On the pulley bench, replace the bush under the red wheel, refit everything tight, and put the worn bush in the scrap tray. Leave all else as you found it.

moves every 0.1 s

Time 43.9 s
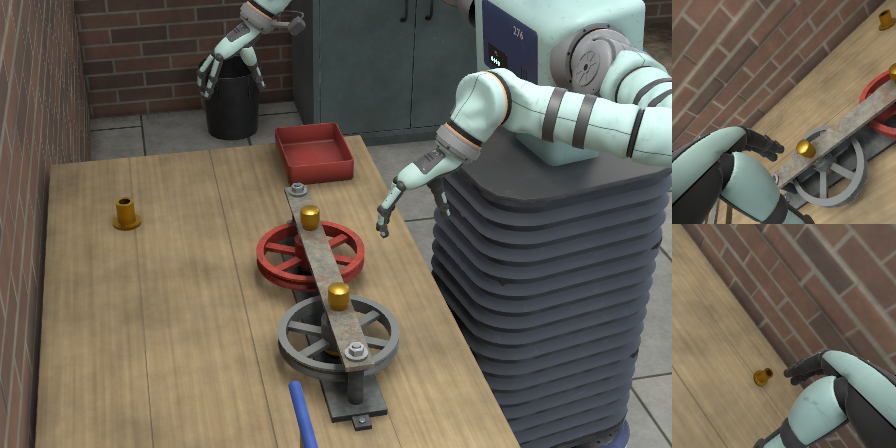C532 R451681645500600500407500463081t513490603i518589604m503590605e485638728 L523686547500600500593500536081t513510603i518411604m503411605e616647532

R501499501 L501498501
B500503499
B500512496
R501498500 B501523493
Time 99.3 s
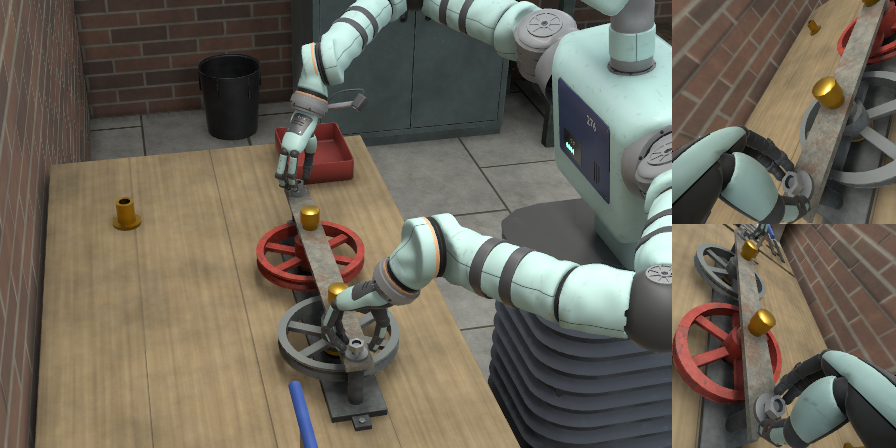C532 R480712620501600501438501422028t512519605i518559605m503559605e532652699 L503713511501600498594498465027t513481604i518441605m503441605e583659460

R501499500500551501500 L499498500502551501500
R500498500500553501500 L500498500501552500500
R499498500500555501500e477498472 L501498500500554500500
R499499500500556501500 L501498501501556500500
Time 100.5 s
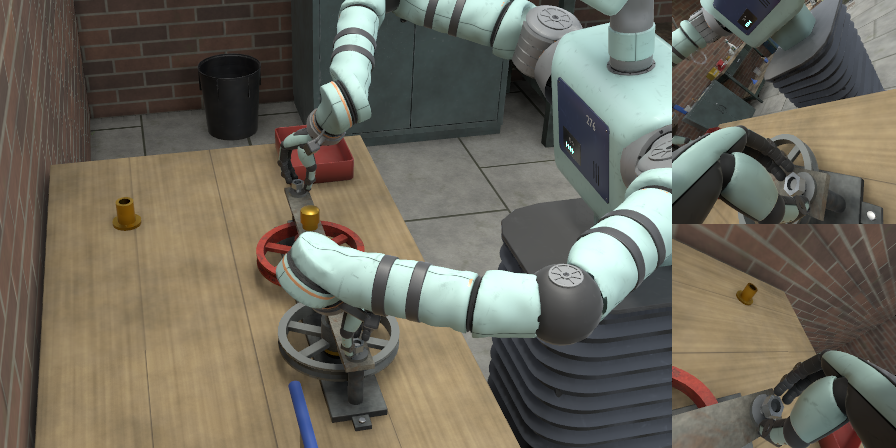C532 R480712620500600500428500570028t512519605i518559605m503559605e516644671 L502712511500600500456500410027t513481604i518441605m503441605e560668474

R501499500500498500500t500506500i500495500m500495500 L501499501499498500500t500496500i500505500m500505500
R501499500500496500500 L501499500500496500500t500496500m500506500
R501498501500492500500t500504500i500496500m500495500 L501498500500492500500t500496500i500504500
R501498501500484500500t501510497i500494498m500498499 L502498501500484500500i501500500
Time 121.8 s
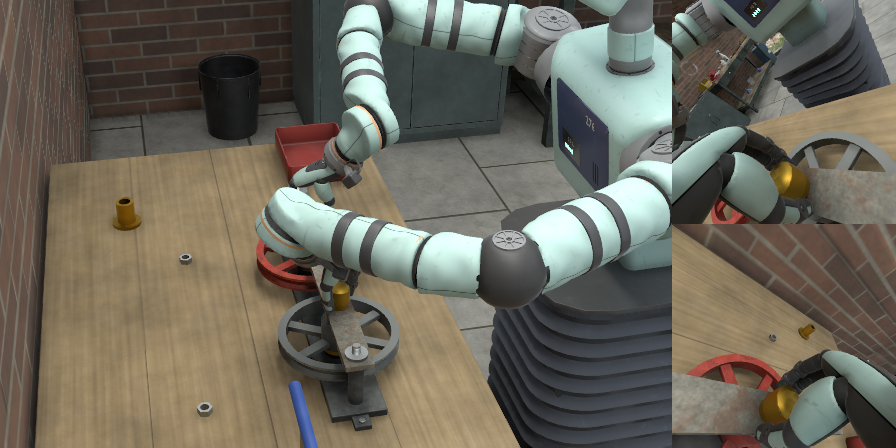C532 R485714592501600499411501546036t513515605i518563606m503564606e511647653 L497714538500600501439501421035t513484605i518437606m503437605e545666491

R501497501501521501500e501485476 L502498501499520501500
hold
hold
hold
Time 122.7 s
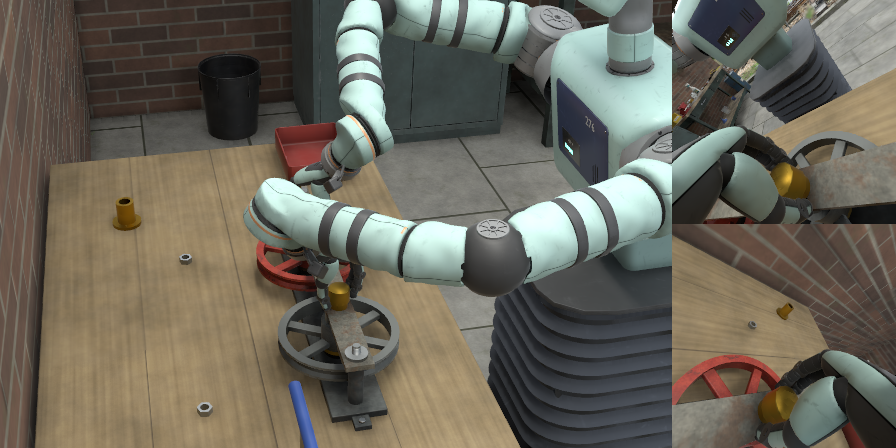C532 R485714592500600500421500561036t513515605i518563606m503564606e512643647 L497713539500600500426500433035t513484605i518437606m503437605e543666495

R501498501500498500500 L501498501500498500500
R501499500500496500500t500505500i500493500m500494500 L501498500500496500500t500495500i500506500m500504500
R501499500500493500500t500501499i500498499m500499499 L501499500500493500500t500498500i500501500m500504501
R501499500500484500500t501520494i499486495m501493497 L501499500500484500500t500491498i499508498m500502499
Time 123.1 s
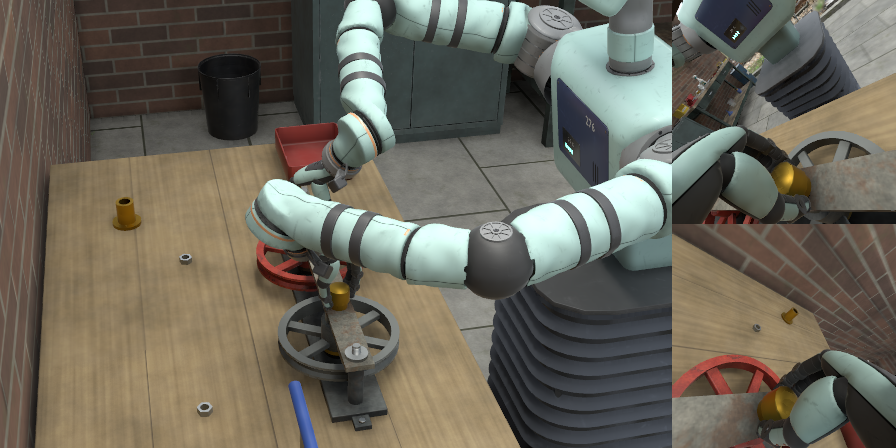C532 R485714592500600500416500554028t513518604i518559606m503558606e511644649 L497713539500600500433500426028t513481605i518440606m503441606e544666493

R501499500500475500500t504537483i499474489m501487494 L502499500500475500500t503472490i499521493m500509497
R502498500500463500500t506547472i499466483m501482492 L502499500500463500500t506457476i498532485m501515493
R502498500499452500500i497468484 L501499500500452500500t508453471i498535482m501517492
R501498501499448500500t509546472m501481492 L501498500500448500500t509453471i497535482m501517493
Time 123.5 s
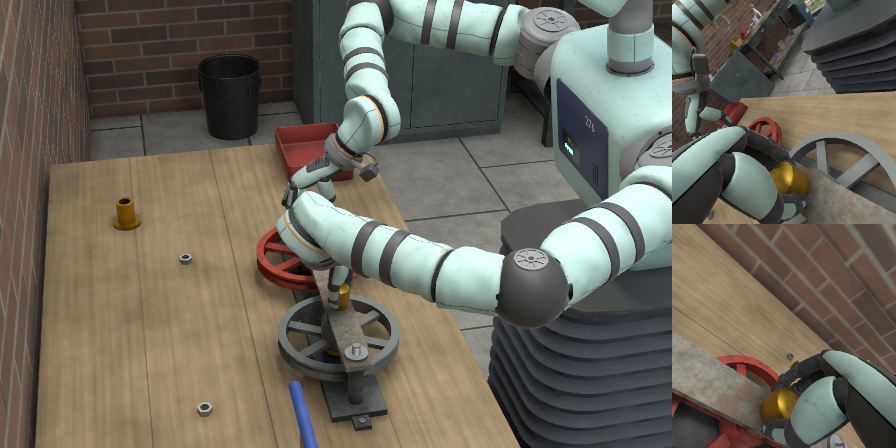C532 R485714592501600500400501496023t511522604i520556605m503557605e513651664 L497714539500600499487499401023t511478604i520442605m504442605e552668482

R501498502500447500500t509544474i496470485m501482493 L501498501500447500500t509455472
R501499503500447500500t508540478i497472487m501484493 L501499501500447501500t508459476i497531485m500516494
R501499502499447500500t506535483i497476490m501487495 L501499500500447501500t508463481i497527488m500513495
R501499502499447499500t504528489i498480493m502490497 L501499500501448501500t507469487i497523492m500510497
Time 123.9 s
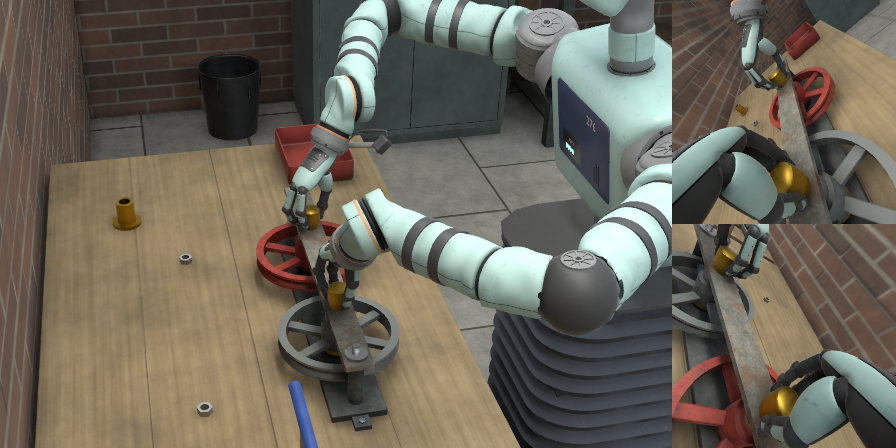C532 R486714593500600501434501425022t513522604i524555605m502557605e518657680 L497713539500600499562499422023t512478604i519442605m504443605e563662471

R501499502499447499500t502521493i496484495m502492497 L501499501500448500500t506476491i498518494m500507497
R500499500499447500500t502513497i491490497m502494498 L501499501500447500500t505483495i498513496m500505498
R500499501500447500500t501509498i494491497m502495498 L500499501500447500500t504488497i499511497m500504499
R500499501500447499500m502494499 L500499501500447500500
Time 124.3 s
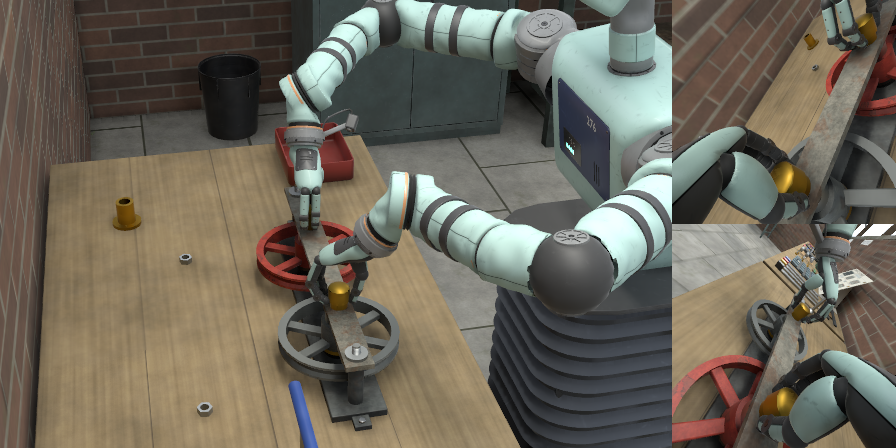C532 R486713592500600501507501400025t516521604i518557605m503558605e518662680 L497713539501600500599499490025t513479604i518441606m503442605e561656473

R499499501499447499500t499516495i498487496m501492497 L500499501499446500500t503482495i499516496m501506499
R499499501499447499500t499525491i499482494m501489496 L500499501499446500500t504471490i499522493m501509497e468484536
R500498501500447500500t501537482i499473489m501485494 L500499501499447500500t505463482i499528488m501512495
R500498500500447500500t503544474i499467484m501482492 L500499501498447500500t506461481i499528488
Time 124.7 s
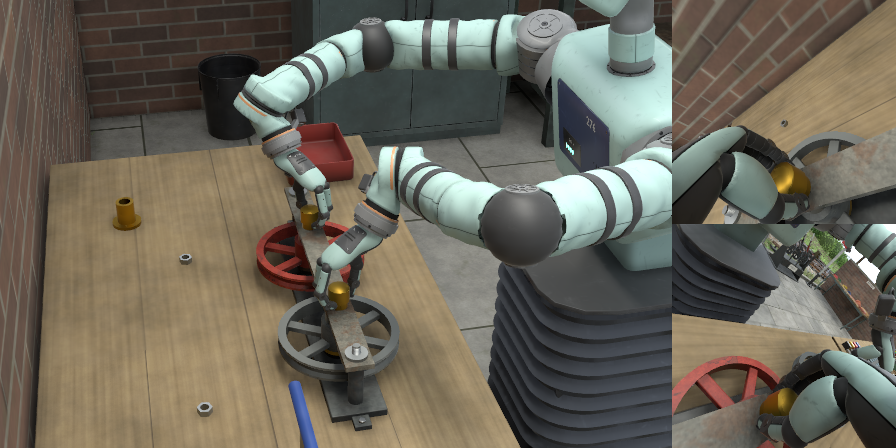C532 R486713593500600500570500429023t517522604i518557605m503558605e512668664 L497713539500600502582499557024t513479604i518442606m503443605e548650487

R500498500500450500500t503545473i499467483m501481492 L500499501498450500500t506463482e476472549
R500498499501469500500t501542475i499469484m501482492 L500498500499469500500t505464483i500526489m501511496
R500498499501489500500t500538480i499472487m501485494 L500498500499489499500t505466484i501525490m501510496
Rt498532485i499476490m500487495 L500498500499498499500t504469487i502523492m501509497
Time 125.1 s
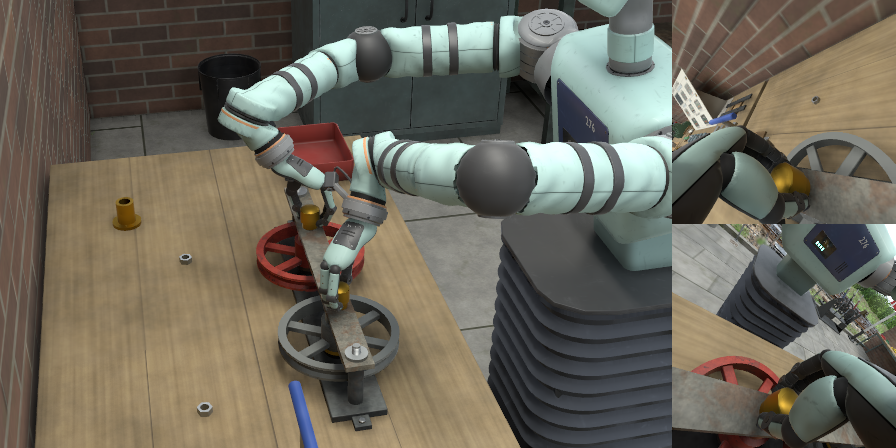C532 R485713593501600499595499469022t517522604i519556605m504558605e510667651 L497713539500600501547500588024t513479604i519443606m503443605e543642499

Rt496526490i498481493m500489496 Lt503472489i501520493m501508497
Rt497517495i499487496m500493498 Lt503480494i496514496m500505498
R500499498501502500500t499506499i501494499m501498500 L500498500499503500500t502493499i498505499m500502499
R501498498501505500500t501500500i501500500m501500500 L500498500499506500500t502500500i500499500m499500500
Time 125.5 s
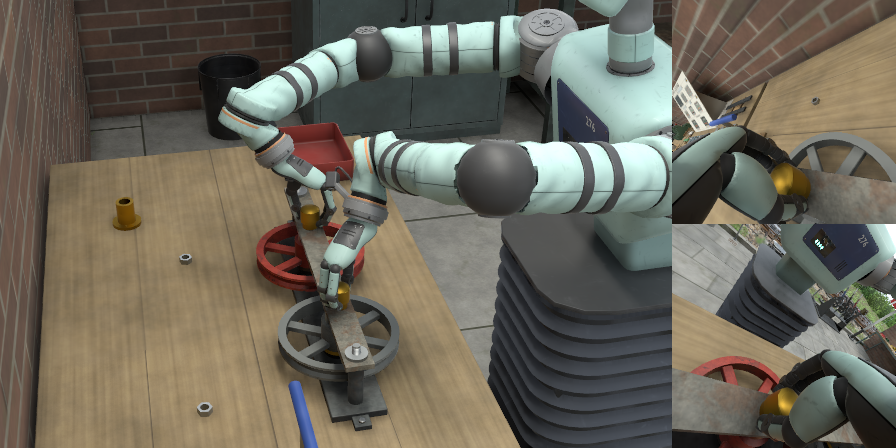C532 R485713593500600500594500467025t517521604i518558606m503558606e510667651 L497713539499600500549501587025t511480605i519442606m503442605e543642499

R501498499500516500500t501499500i501500500m501501500 L500499500500516499500t502501500i501499500m500499500
R501499499500529500500t500499499i501501499m501502499 L501499500500528499500t502501500i500498500m500498500
R501499500501540500500t500499499i500501499m500502499 L501499500500540500500t501501500i500498500m500498500
R502499500501549500500t499495500i500505500m500505500 L502499500500549500500t500505500i500495500m500494500
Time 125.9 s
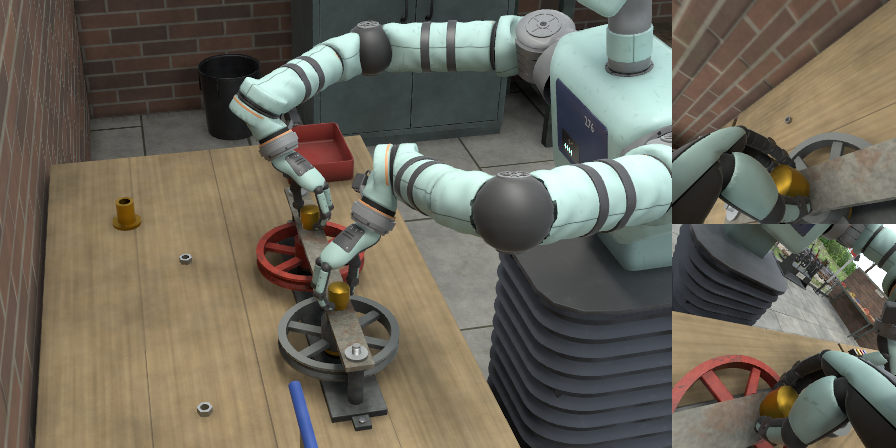C532 R485714593500600501568501427029t517519604i519560605m504561605e512668662 L496713539500600500584500555030t513483605i520440606m503440605e547647489

R502498500500553500500t498495500i499505500m500506500 L502499499500553500500i499496499m501495500e528521461
R501497500499554500500t497496501i498505500m500504500 L502498499500554500500t499503499m501498500
R501498500499553500500i499501500m499500500 L502498499500553500500t499500500m501500500
R502499500499553500500t498500500i499499500 L502499499501553500500t500499500i499500500
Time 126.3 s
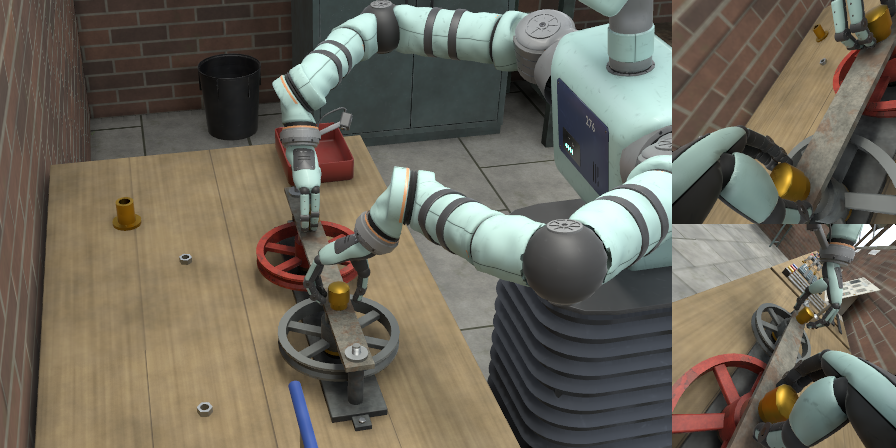C532 R485714593500600501494501400038t514514605i518565605m504565605e518665679 L497713539501600499598499478037t513486604i519436605m503437605e559654474

R502498500499552500500t498501500i500498500m500498500 L501499499501553500500
R502498499499550500500 L500499499501551500500t500499500
R501498499500551500500 L499498499501551500500
R500498499500553500500 L499498500501552500500
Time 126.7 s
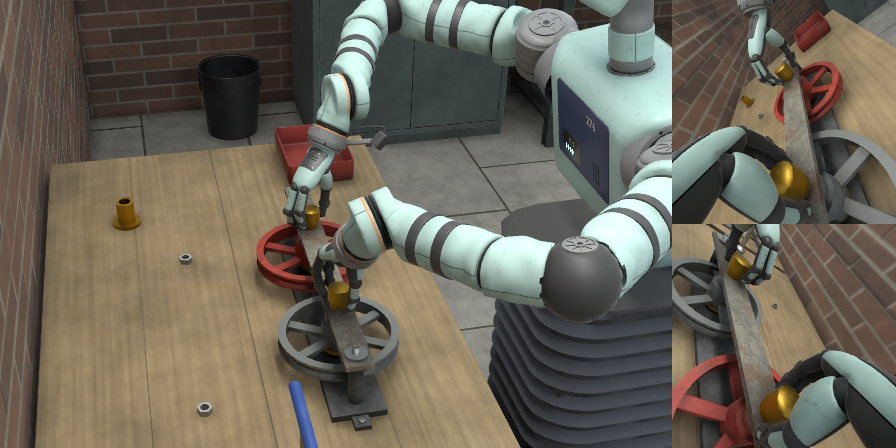C532 R486713593501600501426501433036t513515604i518563605m504564605e519657681 L497713538501600498554498416036t513485604i518437605m504437605e563657471

R499498500500554501500 L500498501501553500500
R500498500500553501500 L501499501501553500500
R501498500500553501500 L501498501501553500500
R501498500501554500500 L501498501500553500500
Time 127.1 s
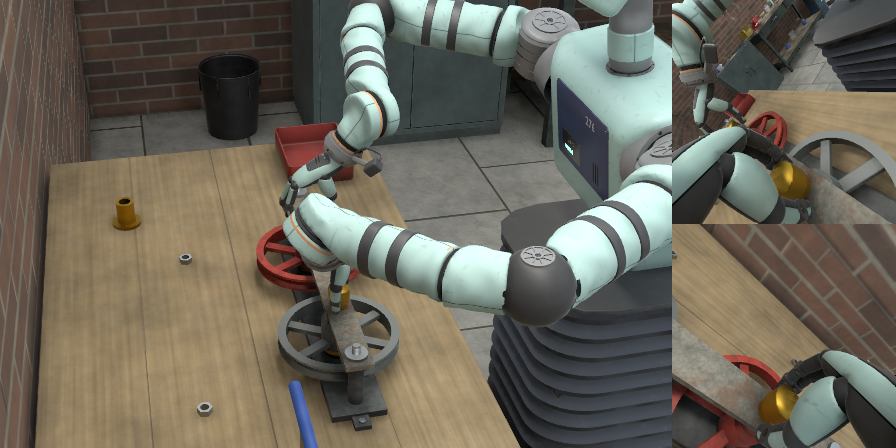C532 R485714592501600499400501507036t513515604i518563605m504564605e513653667 L497713539500600500476500403036t513485604i518437605m504437605e554666480

R500498501501553500500 L501498501500553500500
R501498501502550500500e497474448 L502498501499551500500
R501497500502533500500 L501498501499533501500
R501496500501513500500 L501498501498512501500
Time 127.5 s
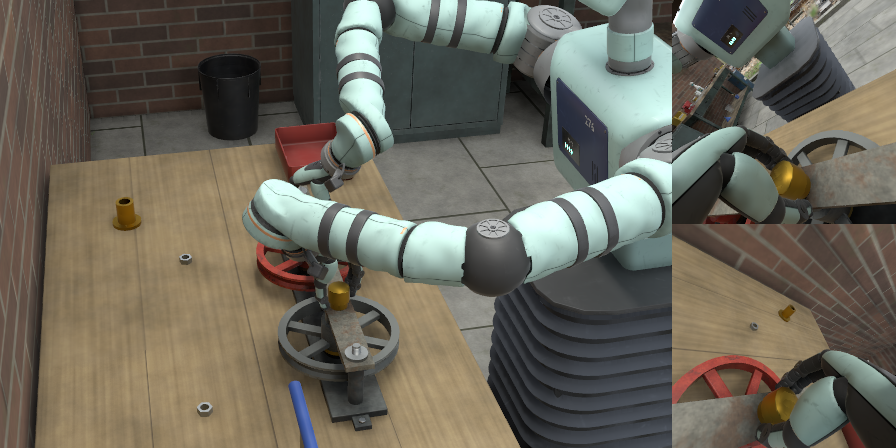C532 R485713592500600500421500561036t513515604i518563605m504564605e511644648 L496713539500600501426501433036t513485604i518437605m504437605e543666494

R502498501
L502498501499500500500
hold
Rt500502500i500498500m500497500 Lt500498500i500502500m500502500
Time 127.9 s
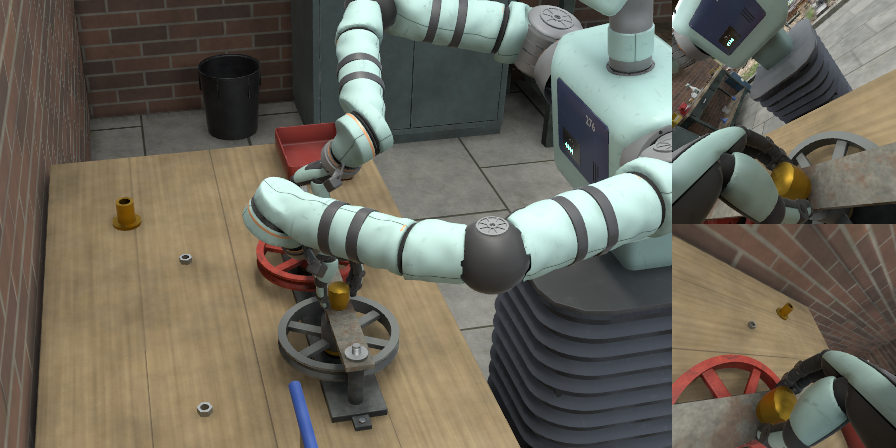C532 R485713593501600500421501561036t513515604i518563605m504564605e512644648 L497713539500600500426500433036t513485604i518437605m504437605e543666495

Rt500505500i500495500m500495500 Lt500495500i500505500m500505500
R501498500500498501500m500495500 L502498500500498500500
R502498500500496501500t500504500i500495500m500495500 L502498500500496500500t500495500i500504500m500505500
R502499501500493500500t500506499i500496499m500498499 L501499500500493500500t500496500i500499500m500504500
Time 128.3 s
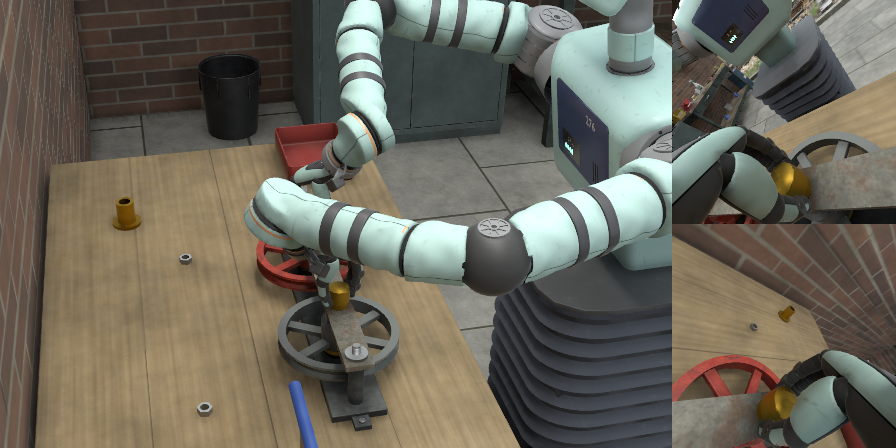C532 R485713592500600500419500558028t513519605i518560606m504559606e511644648 L497713539500600500429500430028t512481605i518440605m504441605e543666494

R501499501500485500500t502523493i499484495m500492497 L501499500500485500500t502484496i499511498m500505499
R501498500500476500500t504538482i499474489m500487494 L501499500500476500500t504466485i499523491m500511495
R501498500500464500500t506546472i499468484m500484493 L501499500500464500500t508453471i499534484m500517492
R501498500500453500500t505542477i499471487m500487494 L502498500500453500500
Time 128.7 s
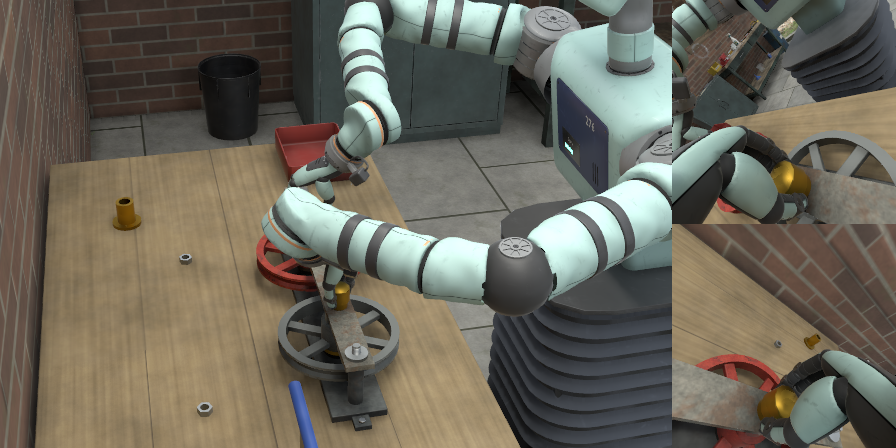C532 R485713592500600500401500517024t512522604i517558605m503557604e512649658 L496713539500600499466499406023t512478604i518441605m503443604e548667486

R501498500499449500500t505538481i499472489m501487495 L502498500500448500500t507457476i499531486
R501498501499448500500t506540478i499470487m501486494 L501498500500447501500t508456472i499533484m502517493
R501499501500447500500 L501498500500447501500t507459476i499530487m502515494
R501499500500446500500t506537482i497474489m501487495 L501499500501448501500t505464482i499526490m502512496
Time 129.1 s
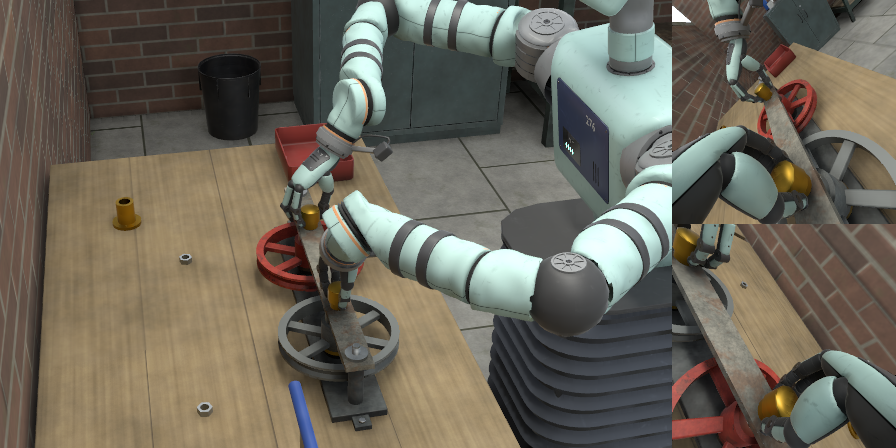C532 R485713592500600501419501442024t512522604i518558605m503557605e517657677 L497713538500600499544499410023t512478604i519441605m504443605e561664473

R501499501500446500500t504530487i499478492m501489496 L502499500501448501500t504470488i499521493m500510497
R501499501500447499500t503526490i499481494m501491497 L502499501500448500500t504476491i497517495m500508497
R501499500500448499500t503523492i500483495m501492498 L502499501500447499500t505481494i496514496m500506498
R501499500499448499500t502521493i499484495m501493498 L501499501500447500500t505485496i497512497m501505498
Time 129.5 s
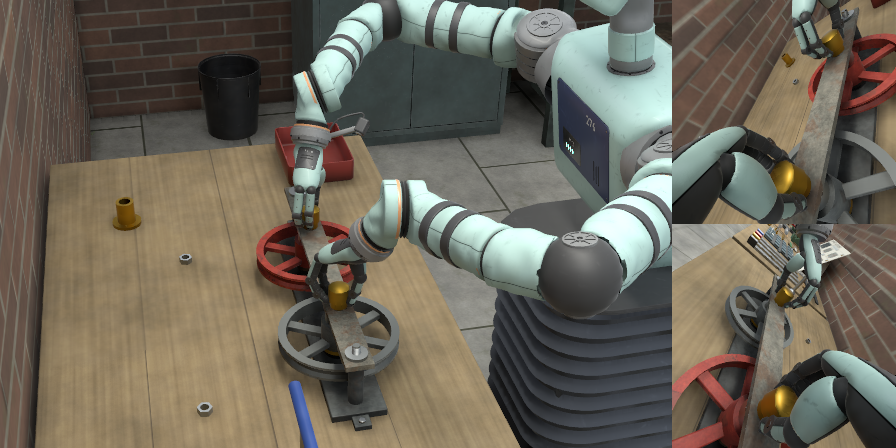C532 R485713593500600501485501401025t513521604i518559605m503557605e519660681 L497713539501600500595499469024t511478604i518441605m503443605e563656471

R501499500499447499500t502520494i499484495 L501499501500447501500t505486496i498512497
R502499500500446500500t502523492i499482494 L501499501499447500500t505479494i499515496m501507498
R502499500500446500500t502528489i498479493m501490497 L501499501499447500500t505471489i499521493m501510497
R502499500500447500500t503531487i499478492m501490496 L501499501498447500500t506463482i499526489m501512495
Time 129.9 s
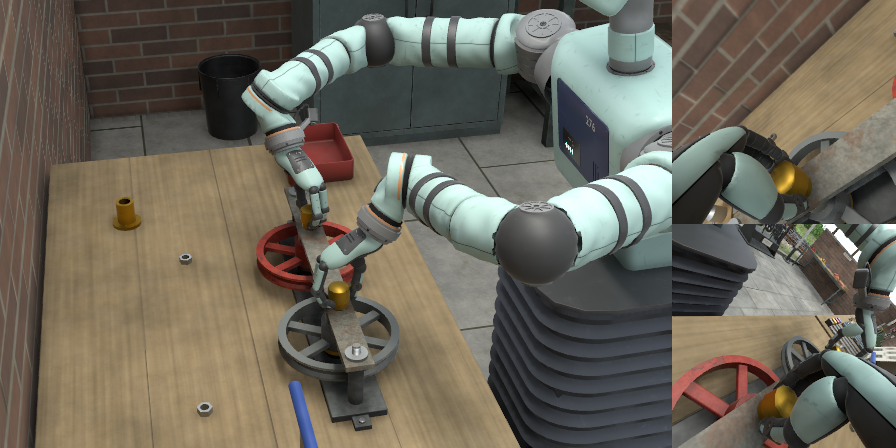C532 R485713592500600500553500415025t513521604i518558605m503557605e514667669 L497713539500600501593499537024t512479604i519442605m503444605e552652481

R502498500500447500500t503533486i499477491m501489496 L500499501498446500500t507462481i498526489
R502498500501449500500t504533486i499477491 L500498502498449499500t507463482i498525490e475469550
R502499500501467501500t504532486 L500498501498467500500t509464483i497524491m500511496
R502499500501488501500t505531487i497479492m500490496 L500498501499487500500t511467485i493521492m500511496
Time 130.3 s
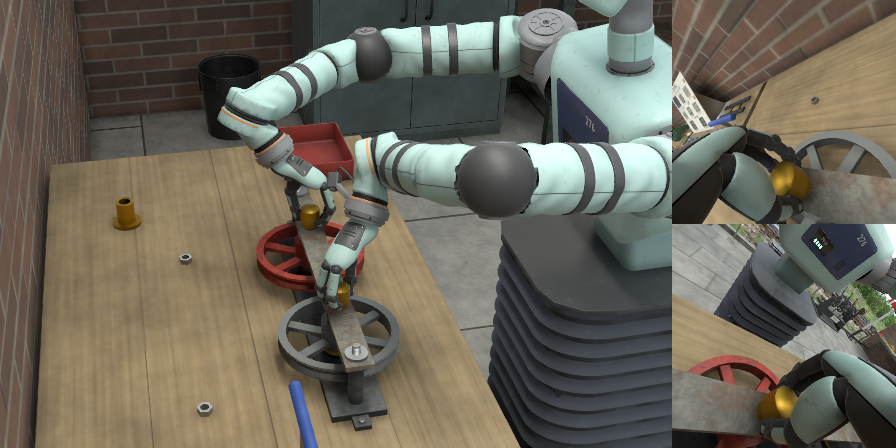C532 R485713592500600499595499468024t512520604i517557605m504556605e510667651 L497713539499600500548500588021t507478604i524445605m504443605e543642499

Rt504529489i499481493m500491497 Lt513472489i490516494m500509497
Lt512478493i495514495m501507498
Rt503525491i500483494m500493497 Lt508485496i498510497m501504499
R501499501500502500500t501510498i499494499m500497499 L500498500499502500500t501494499i500505499m500501500
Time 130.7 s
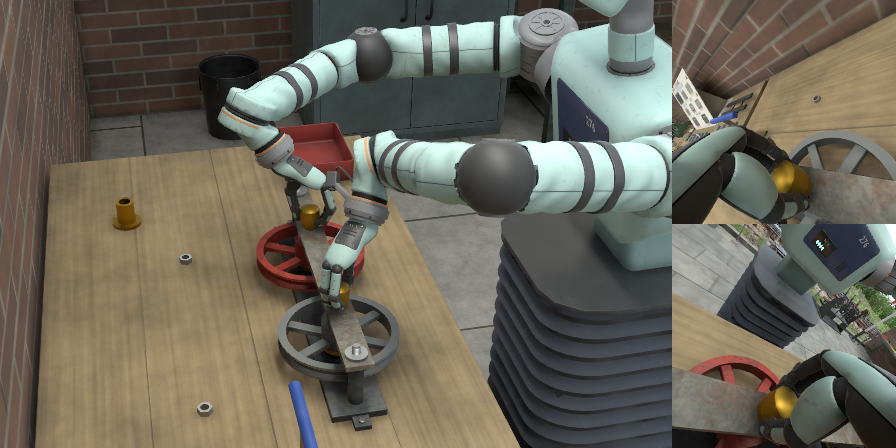C532 R485713592500600500595500469025t512520604i518557605m503556605e510667650 L497713539500600500547500588024t513479604i519441605m503444605e543641499

R501499501500505500500t499500500i499501500m500501500 L499498500499505500500t496500500i501501500m500499500
R501498501501515500500t500499500i499501500m500502500 L500499500499515500500t496500500i501500500m500498500
R501499500501527500500t500499500i499502500m500502500 L501499500500527500500t497500499i501499500m500498500
R502499500500539500500t501498500i500502500m500502500 L501499500500539499500t499501499i501498500m500497500
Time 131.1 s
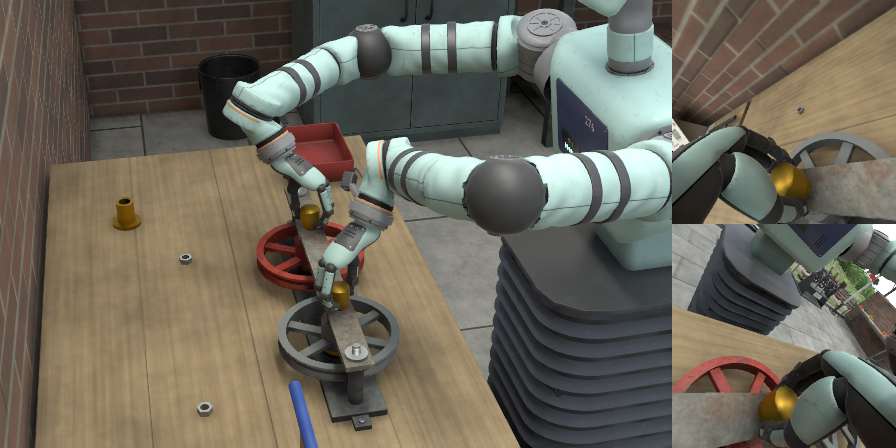C532 R485713592501600501581500442030t511518604i517560605m503559605e511668656 L497713539500600500571500570028t510482604i520440606m503441605e545644494

R502498500500548501500t501495500i500504500m500504500 L501499500500548500500t500504499i500495500m500495500e523522460
R501498501500552501500i500505500 L502499500500552500500t502506500i499495500m501495500
R501498501499553500500t501498500i500502500 L502498499500553500500t503504500i498498500m501497500
R501498500499554500500i501500500 L501498499501553500500t502501501
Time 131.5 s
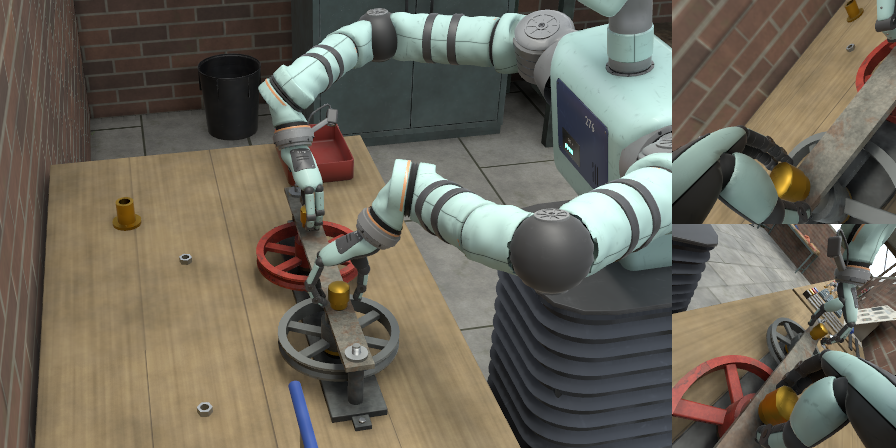C532 R485713593500600501517501401037t512514604i517564605m503563605e516667675 L497713539501600499600499500038t511486604i519436606m503436605e556652477

R501499500499553500500t501501500 L501499499501554500500
R501499500499552501500 L500499499501553500500t501498500
R501498500500551501500t500501500 L499499499501551500500
R501498500499551500500 L499498500501551500500
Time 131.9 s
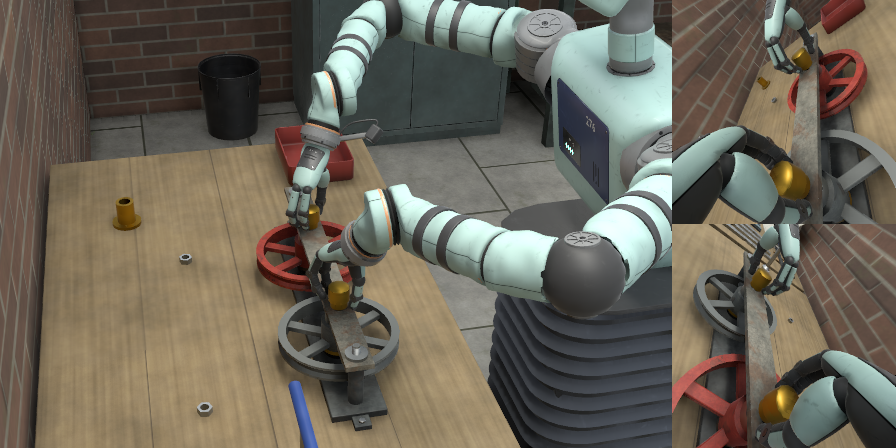C532 R485713593500600501442501418036t513515604i518563605m503563605e519659682 L497713538501600498570498429035t512485604i518437606m504436605e563656471

R501499500499552500500 L500498500501552500500
R500498499500553500500 L500498501501553500500
R500497499500554501500 L501499501501553500500
R501498500500554501500 L502499501501553500500e472511529
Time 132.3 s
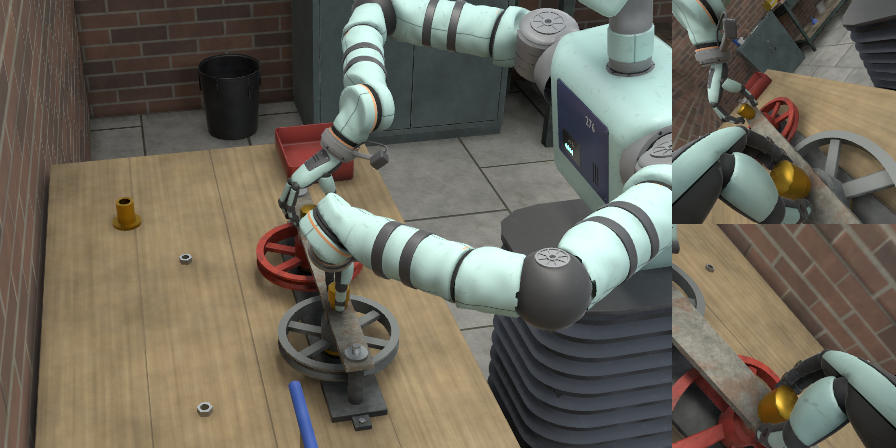C532 R485713592501600499401501485036t513515604i518563605m503563605e515656672 L497713538501600500498500400035t513484604i518437606m504436605e557664476

R501498500501553500500 L502498502500553500500
R501498500501553500500 L501498502500553500500
R502499500501552500500e496473446 L502498501499552500500
R501498501501535500500e500475460 L502498501499535501500e481503531
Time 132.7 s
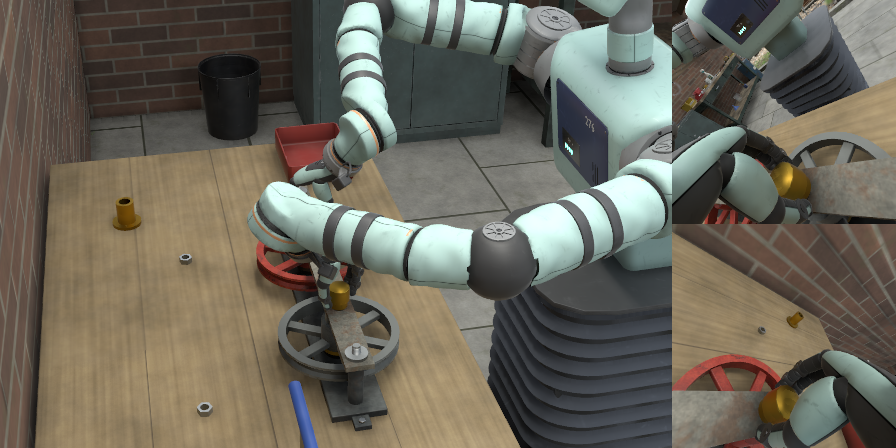C532 R485713592500600499418501557036t513515604i518563605m503563605e511646652 L497713539500600501430501429035t513484604i518437606m504436605e544665492

R501497501501514500500 L501498500499514501500
R502497500501503500500
hold
Rt500502500i500498500m500498500 Lt500499500i500503500m500502500
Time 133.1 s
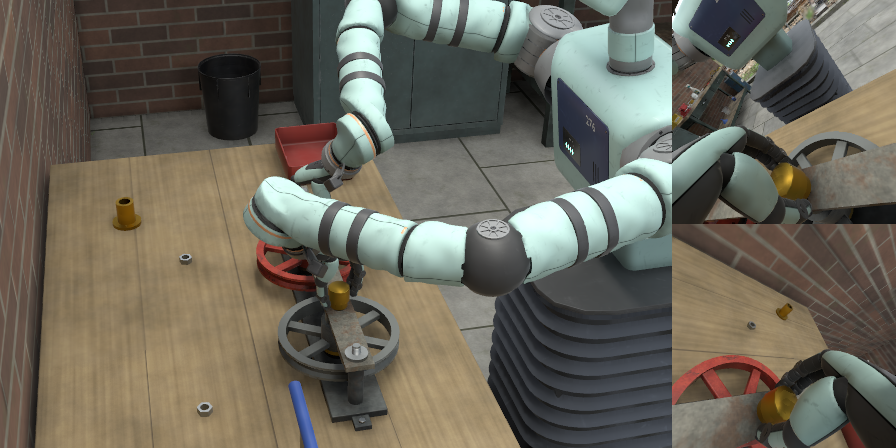C532 R485713592500600500421500562035t513515604i518563605m503563605e512643647 L497713539500600500426500433035t513484604i518437606m504436605e543666495

Rt500505500i500495500m500495500 L501499501499499500500t500496500i500506500m500505500
R501499501500498500500i500495500 L501499501499498500500m500505500
R501499501500496500500t500505500i500495500m500495500 L502498500500496500500t500496500i500506500m500505500
R501498500500494500500t500505499i500497499m500499499 L502498500500494500500t500496500i500501500m500505500
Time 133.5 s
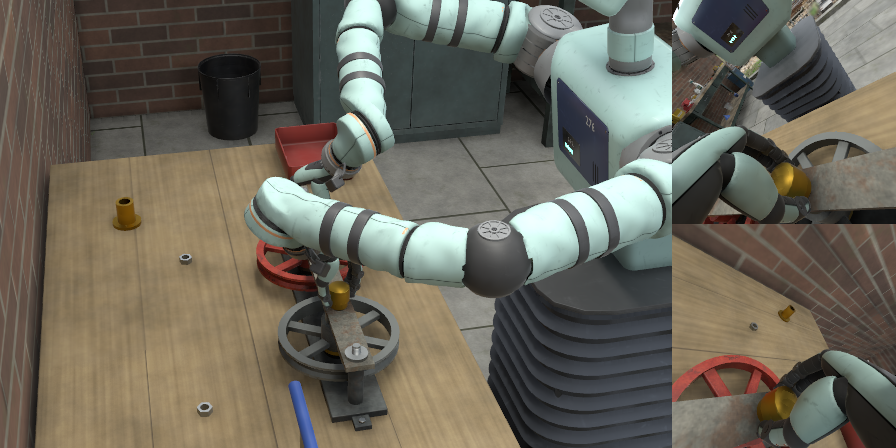C532 R485713592500600500419500558028t513518605i518559606m503558605e512643648 L497713539500600500429500430028t512482604i518441606m504441606e543666494

R502498500500486500500t502525492i499484495m501493497 L501499500500486500500t501485497i499512497m500505498
R502499501500477500500t505541479i499473488m501487494 L501499500500477500500t504467487i499524491m500511496
R501499501500465500500t506546472i499467484m501483493 L501499500500465500500t507454473i498534483m500517492
R501498501500454500500 L501499500500454500500t508454472i498534482
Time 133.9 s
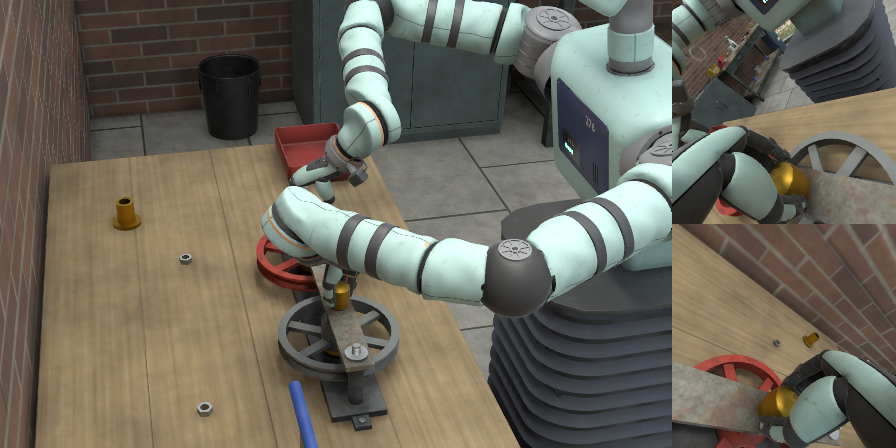C532 R485713592501600501402501520024t514522604i516559605m503557604e512648657 L497713539500600499464499407023t510478604i520443606m503443605e548668487

R501498501499448500500t505545472i502466483m501483493 L501498500500448501500i496534482m501519492
R501499501499447500500t505544473i500466484 L501498500500447501500t509458476i497532484m502517493
R501499500500447500500t504541476i500469486m501484494 L501499500501447501500t508463482i498528488m502514495
R501499500500447500500t502536481i499473489m502487495 L501499500501447501500t507469487i498524491m502511496e519479482
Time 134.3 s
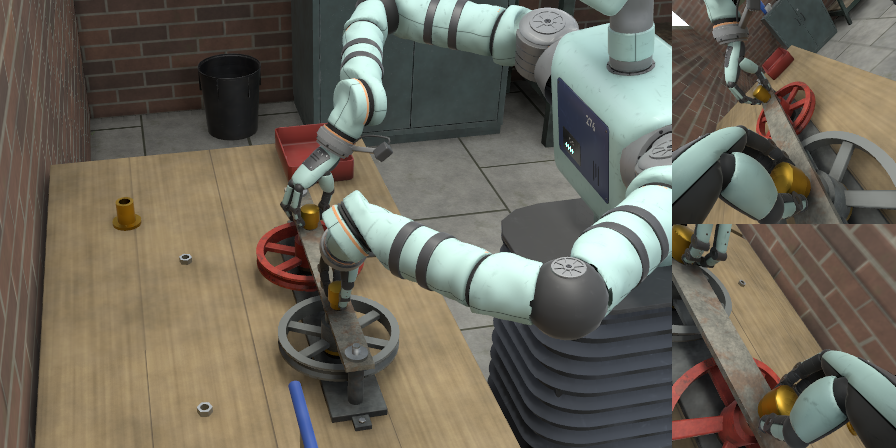C532 R485713593500600501418501443023t514523604i518559605m502557605e517656676 L497713539500600499542499409023t512479604i518442606m503444605e561665473

R501499500499446499500t501531486i499477491m502489496 L501499500500448500500t505476491i498519494m501509497
R501499500499447499500t501526490i498480494m502490497 L501499500500448500500t503483495i499514496m501506498
R501499500499448500500t503522492i495484495m501491497 L502499500500448500500t504489497i496510497m500504498
R501499501499447500500t503521493i498485495 L502499500500447500500t503491498i498509498m500503499
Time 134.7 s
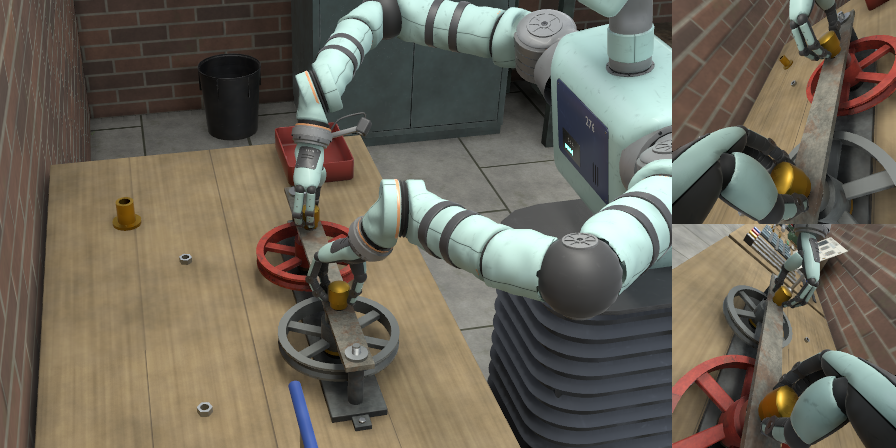C532 R485713593500600501483501401024t512522604i519559605m503558605e519659682 L497713539501600499594499466025t512479604i519441606m503443605e563656471

R501499500500447499500t503520494i498485496m501492498 L502499501500446501500i498510498
R501499500500446499500t503523492i498482494m501491497 L501499501500446501500t503484496i499515496m501507498
R502499500500446500500t504532487i498477492m501488496 L501499501499447500500t504473491i498522493m501510497
R502499500500446500500t503533486i498477491 L501499500499447499500t506461481i498530487m501515494
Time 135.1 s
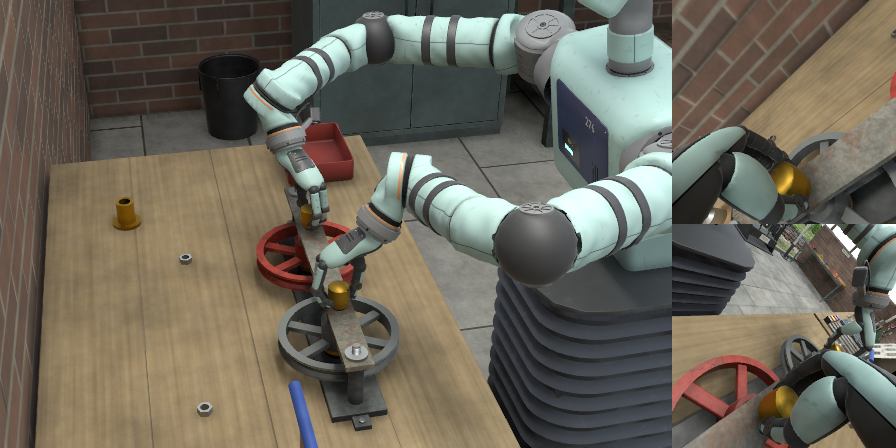C532 R485713593500600500559500420024t513521604i519558605m503557605e514667670 L497713539500600501589499545024t512480604i518442606m503444605e552653481

R502499500500447499500t504534485i498477491m501488495 L501499501498447500500t507460480i498530486
R502498500500448500500t504533485 L502499501498449499500t506461481i499528487m501513494e474469552
R501499500501464501500 L502498501499465499500t506465484i498526489m501511495
R501499500501486500500 L501498501499485500500t505470488i498522491m501509496e494488518
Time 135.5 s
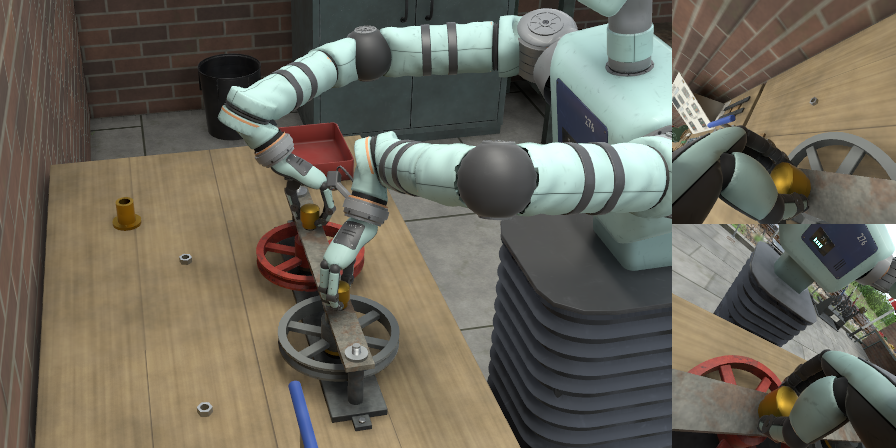C532 R485713593500600499595500468024t515521604i515558605m503557605e510666652 L497713539499600501548500588023t513479604i516442606m502444605e543641499

R502498500501497500500t501534485i502475491 Lt505476492i499518494m501507497
Lt503482495i501515496m502505499
Rt500530487i501478492m501490496 Lt502487497i499511497m501504499
R502499501501502500500t501514497i498491498m500496499 L501498501499502500500t500494499i500505499m500502500
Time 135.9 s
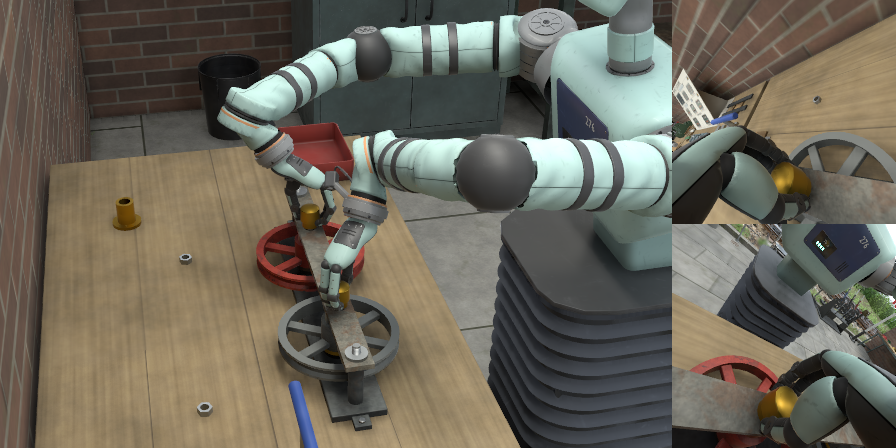C532 R485713592500600500595500469024t512521604i520557605m504557605e510666651 L497713539500600500547500588025t513480604i518442606m503443605e543640500

R502499501500504500500t502500500i496501500m499500500 L501498501500505500500t500499500i499500500m499500500
R502498501500514500500t503499500i497502500m499501500 L501499501500514499500t500501500i500499500m500499500
R502499500500526500500t503499500i498503500m500501500 L501499500500526500500t500501500i500499500m500499500
R501499500500538500500t502499500i498503500m500502500 L501499500500538500500t500502499i500499499m500498499
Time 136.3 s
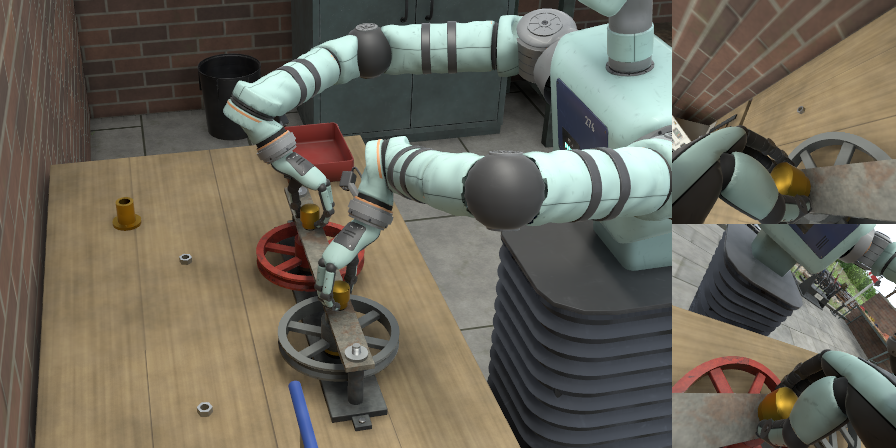C532 R485713592500600500582500443029t514518605i516560605m503559605e511667657 L497713539500600500571500571029t514482605i518440606m502442606e545643495

R501498501500547500500t501497500i499505500m500504500 L502499500500547500500t500504499i500496499m500496499
R502498500500551500500t500496500i500504500m500505500 L502499500500551500500t499505499i500495499m501494499
R501498500500553500500t499497500i501503500 L502499499500553500500t499503500i500497500
R501498500499554501500t498499500i502499500m501501500 L501499499501553500500t499500500m501498500
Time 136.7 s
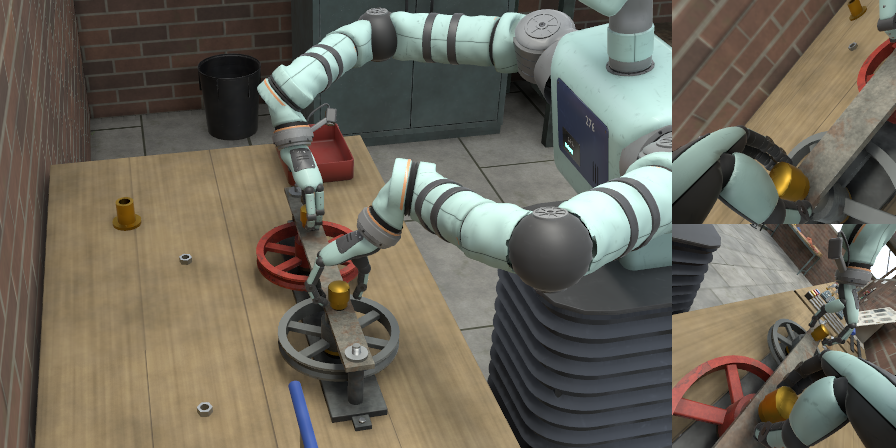C532 R485713593500600501518501402037t514515605i516565606m503564605e516667674 L497713539501600499600499501038t513486604i518436605m503436605e556652478

R501499500499553501500 L501499499501553500500i500501500
R501498500499552500500t499501500 L501499499501553500500t500499501
R501498500499551500500e503486506 L500498499501551500500
R501498500499551500500 L499498499501550500500
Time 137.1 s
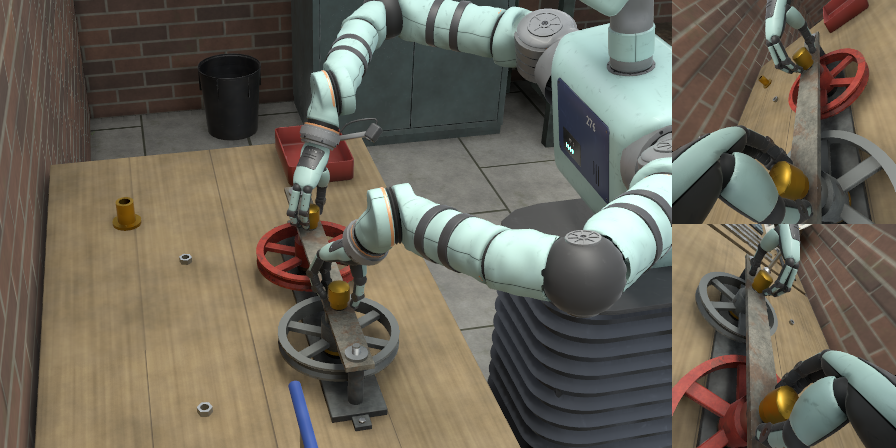C532 R486713593501600501444501417035t513515605i517563606m504563605e519659682 L497713539501600498572498430036t513485605i518437605m503436605e563655471

R500498500500552500500 L499498500501552500500
R500498500500553501500 L500499501501553500500
R500498500500553501500 L501499501501553500500
R501498500500553501500 L501498501501553500500
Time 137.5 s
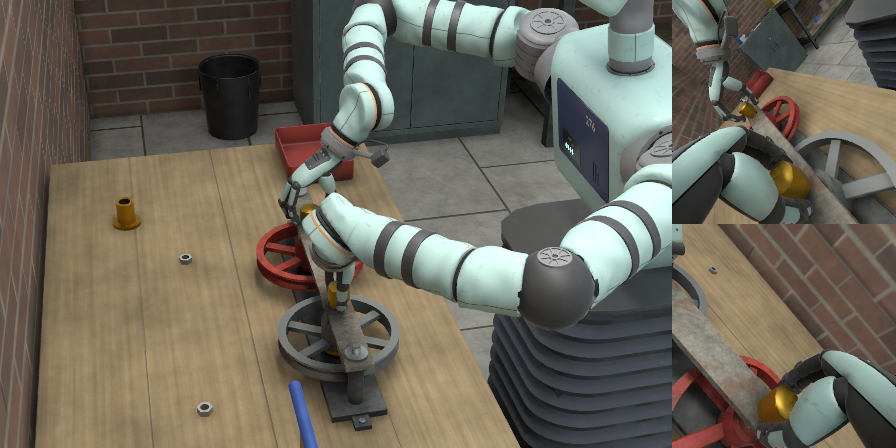C532 R485713593501600499402501482035t513516605i517563606m504563605e515656673 L497713538500600500500500400036t513485605i518437605m503436605e557664476

R501498500501554500500 L501498502500553500500
R501498500501554500500e490476446 L502498502499554500500e467499541
R501498500502552500500e496469445 L502498501499553500500
R501497501502537500500 L501498501499537500500e480504534
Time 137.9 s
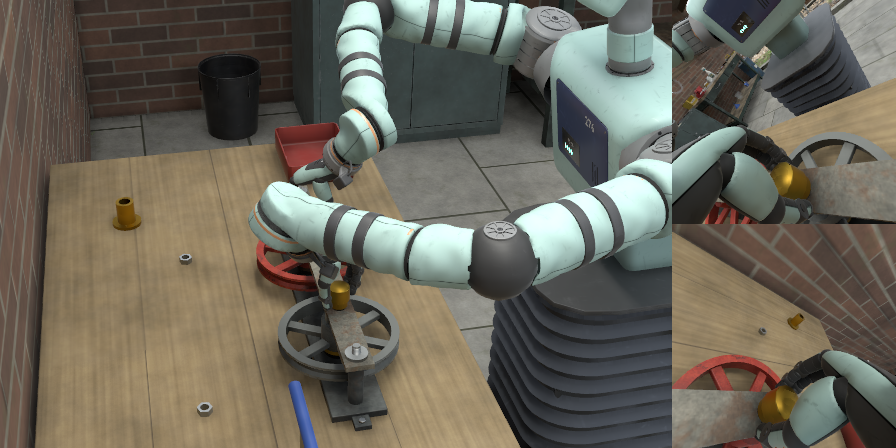C532 R485713592500600499417501555035t513516605i517563606m504563605e511646652 L497713539500600501430501428036t513485605i518437605m503436605e545665491

R502497501501516501500e501488481 L501498501499516500500
R502498500
L502498500
hold
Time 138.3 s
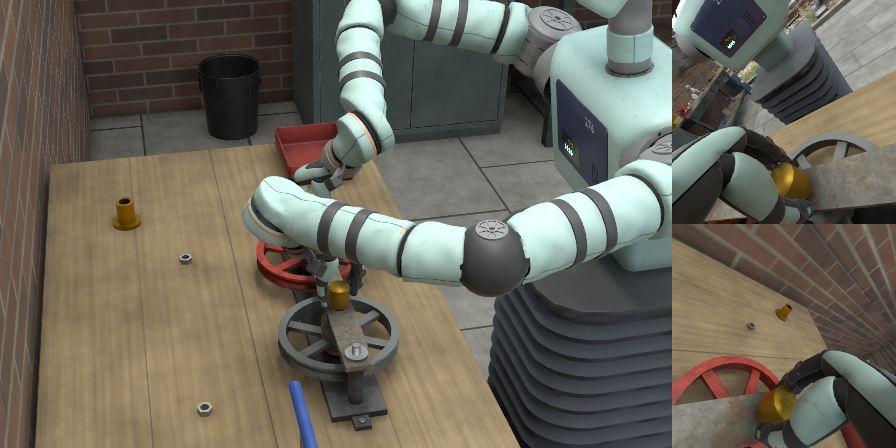C532 R485713592500600500421500561035t513516605i517563606m504563605e512643647 L497713539500600500425500433036t513485605i518437605m503436605e543666495

hold
Rt500504500i500495500m500496500 L501499501499499500500t500495499i500504500m500503500
R501499501500498500500t500505500i500494500m500495500 L501498501500497500500i500505500m500504500
R501499501500496500500i500494500 L501498500500495501500t500495500m500504500
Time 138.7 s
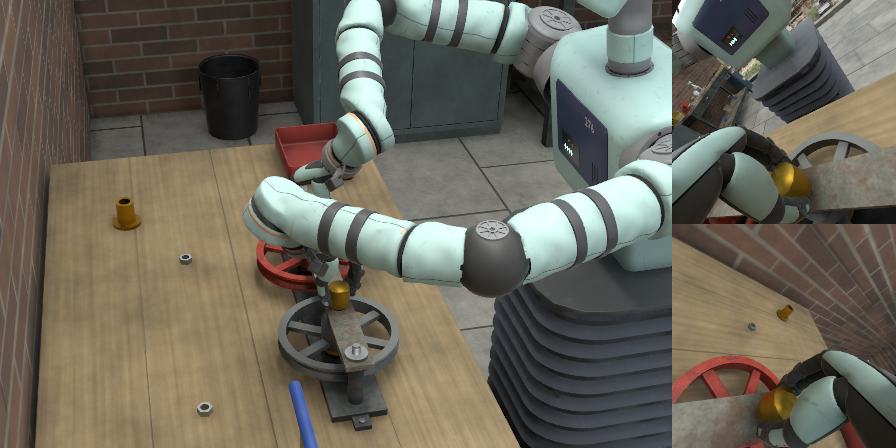C532 R485713593500600500420500560029t513518605i518559606m504559605e512643648 L497713539500600500427500431030t513482604i518440605m503439605e543666495

R502498500500493500500t499500500i500499500m500495500 L502499500500493501500t500501500i500505500m500504500
R502498500500484500500t500510498i500492498m500498499 L502499500500485500500i499500500m500504500
R501499500500475500500t502529490i499479493m500492497 L501498500500475500500t500499500i499500500m500499500
R501499500500463499500t504537483i499473489m500489495 L501498501500462500500t502479494i499512496m501505498
